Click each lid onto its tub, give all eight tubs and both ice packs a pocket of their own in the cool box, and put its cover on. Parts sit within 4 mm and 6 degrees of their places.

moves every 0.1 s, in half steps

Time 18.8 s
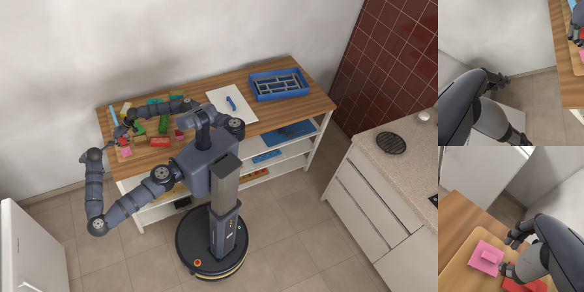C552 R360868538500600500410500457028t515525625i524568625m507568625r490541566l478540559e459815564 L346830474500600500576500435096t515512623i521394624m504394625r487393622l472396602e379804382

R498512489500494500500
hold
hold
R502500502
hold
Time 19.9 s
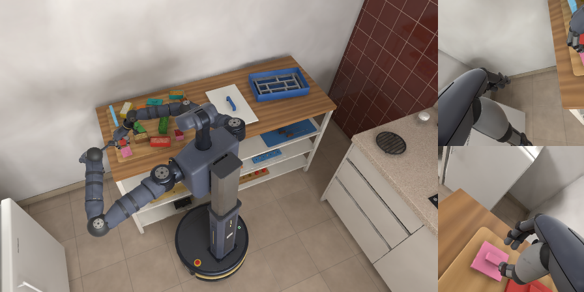C552 R360873537500600500411500455028t515525625i524568625m507568625r490541566l478540559e458817562 L346830474500600500576500435096t515512623i521394624m504394625r487393622l472396602e379804382

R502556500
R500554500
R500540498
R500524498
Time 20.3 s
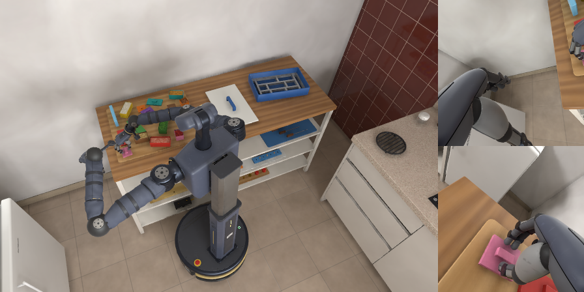C552 R360883537500600500411500455028t515525625i524568625m507568625r490541566l478540559e458824560 L346830474500600500576500435096t515512623i521394624m504394625r487393622l472396602e379804382

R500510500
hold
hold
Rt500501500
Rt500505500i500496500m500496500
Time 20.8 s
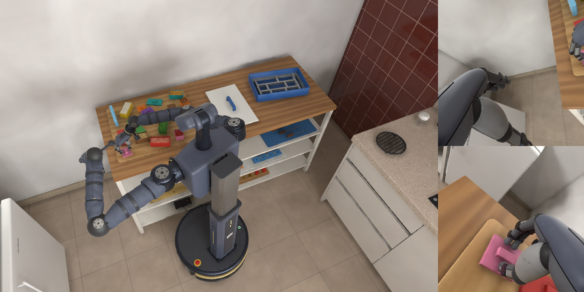C552 R360883537500600500411500455028t515525625i524568625m507568625r490541566l478540559e458824560 L346830474500600500576500435096t515512623i521394624m504394625r487393622l472396602e379804382

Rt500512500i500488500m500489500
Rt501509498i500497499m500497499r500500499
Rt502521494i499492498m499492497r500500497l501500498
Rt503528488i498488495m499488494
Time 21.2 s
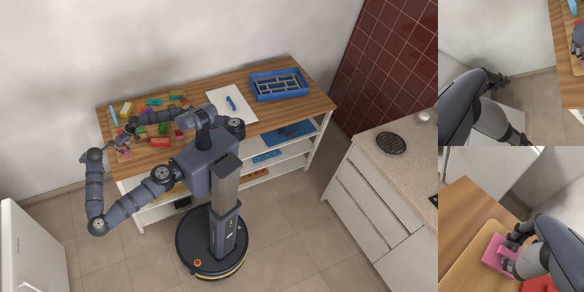C552 R360883537500600500411500455011t515535623i524561625m506561624r490541564l479540558e458824560 L346830474500600500576500435096t515512623i521394624m504394625r487393622l472396602e379804382

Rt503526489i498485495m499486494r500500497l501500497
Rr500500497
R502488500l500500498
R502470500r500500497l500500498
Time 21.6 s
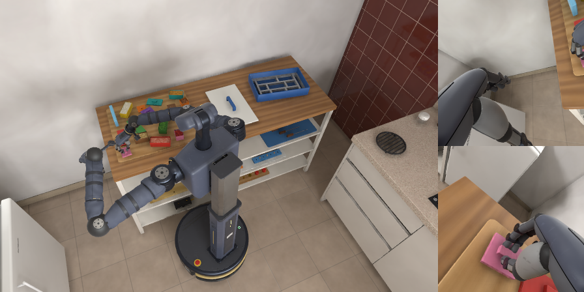C552 R360881537500600500411500455010t515535623i524561625m506561624r490541561l479540555e458824560 L346830474500600500576500435096t515512623i521394624m504394625r487393622l472396602e379804382

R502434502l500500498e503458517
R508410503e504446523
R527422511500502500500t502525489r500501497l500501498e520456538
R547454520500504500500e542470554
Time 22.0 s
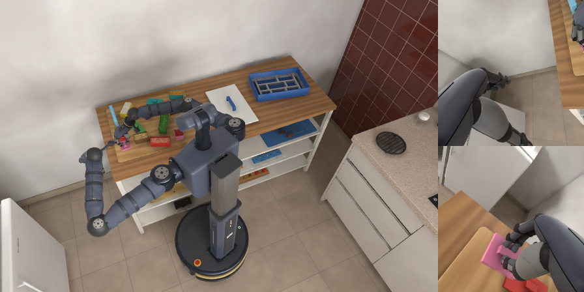C552 R363866538500600501410500456010t515535623i524561625m506561624r490541558l478540553e460815566 L346830474500600500576500435096t515512623i521394624m504394625r487393622l472396602e380804382

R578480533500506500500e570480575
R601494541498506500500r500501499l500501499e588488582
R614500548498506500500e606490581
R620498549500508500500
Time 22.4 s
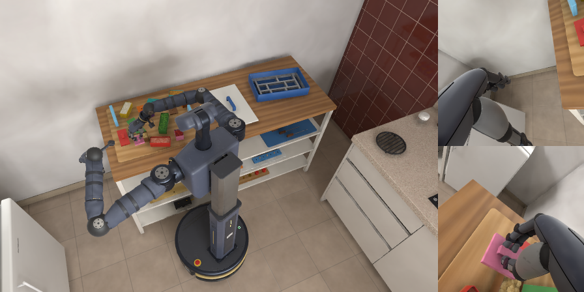C552 R385864547499600500408499460010t515535623i524560625m506561624r490542556l478541551e479811583 L346830475500600500576500435096t515512623i521394624m504394625r487393622l472396602e379805382

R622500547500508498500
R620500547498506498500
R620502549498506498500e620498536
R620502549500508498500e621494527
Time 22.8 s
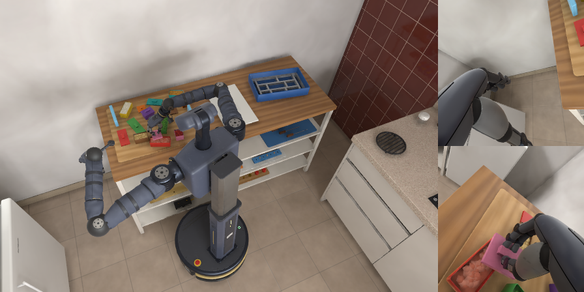C552 R411864558499600500406500466010t515535623i524560625m506561624r490542556l478541551e505810594 L346830475500600500576500435096t515512623i521394624m504394625r487393622l472396602e380804382

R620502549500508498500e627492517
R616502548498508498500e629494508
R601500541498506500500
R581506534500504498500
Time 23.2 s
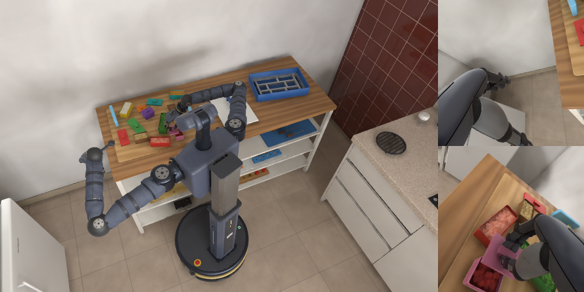C552 R434864567499600500404499471010t515535623i524560625m506561624r490542556l478541551e532809596 L346830474500600500576500435096t515512623i521394624m504394625r487393622l472396602e379805382

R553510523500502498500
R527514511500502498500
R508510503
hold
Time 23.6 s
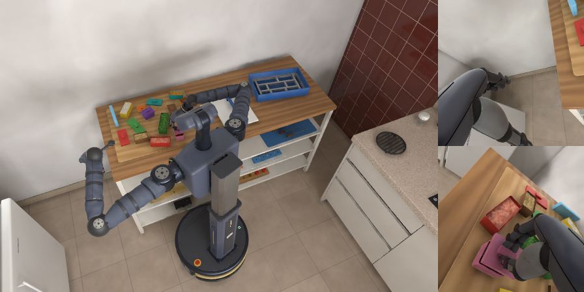C552 R440866569500600500404500472010t515535623i524560625m506561624r490542556l478541551e540810594 L346830474500600500576500435096t515512623i521394624m504394625r487393622l472396602e379805382

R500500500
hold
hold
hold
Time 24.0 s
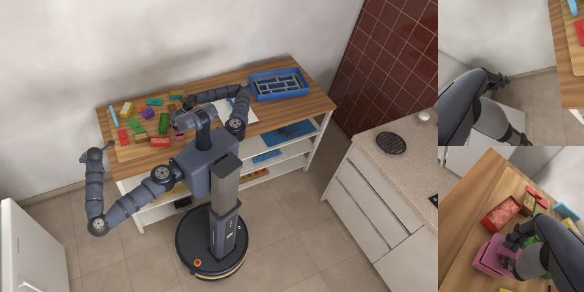C552 R440866569500600500404500472010t515535623i524560625m506561624r490542556l478541551e540810594 L346830474500600500576500435096t515512623i521394624m504394625r487393622l472396602e379805382

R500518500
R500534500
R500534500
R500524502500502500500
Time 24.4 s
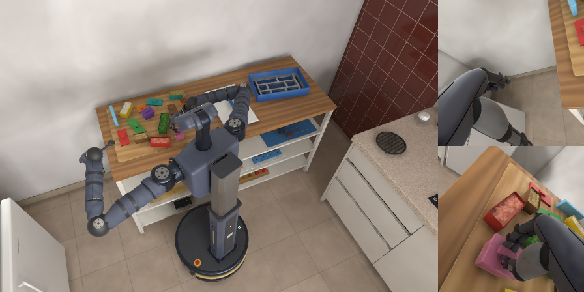C552 R440872569500600500404500472010t515535623i524560625m506561624r490542556l478541551e539812594 L346830474500600500576500435096t515512623i521394624m504394625r487393622l472396602e379805382

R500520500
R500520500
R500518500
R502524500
